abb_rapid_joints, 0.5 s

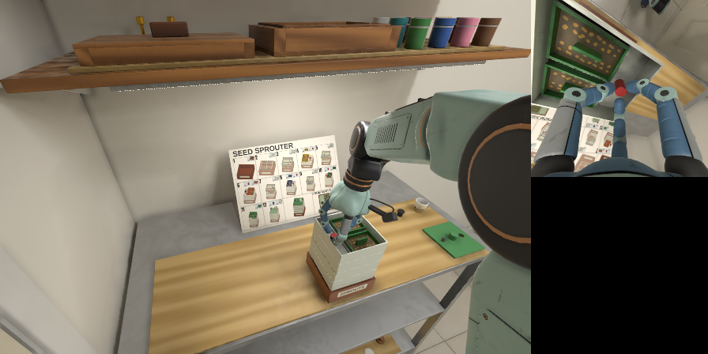R joints 19 9 100 12 64 -116, 421 -103 203, 1 15 -99, -4 99 14, 20, tips 0 -16 146, 18 9 146, -16 10 146. Torso joints 235. Base. Head -16 34. Camera 60 186 662, 80 -23 -56, -28 -96 0
MoveAbsJ [18.6,9.0,100.4,12.3,64.4,-116.3], vmax, fine, tool0;
g_MoveTo 20.5;
Set_thumb [0.0,-15.9,146.2];
Set_index [17.7,9.5,146.0];
Set_middle [-16.2,9.6,145.7];
Set_torso [235.4];
Set_base [0.0,0.0,0.0];
Set_head [-16.0,34.1];

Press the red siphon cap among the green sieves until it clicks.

MoveAbsJ [18.5,8.4,100.2,12.2,65.1,-116.0], vmax, fine, tool0;
g_MoveTo 25.4;
Set_thumb [0.0,-20.3,146.2];
Set_index [17.8,10.6,146.0];
Set_middle [-17.8,10.1,146.3];
Set_base [0.0,-0.2,0.0];
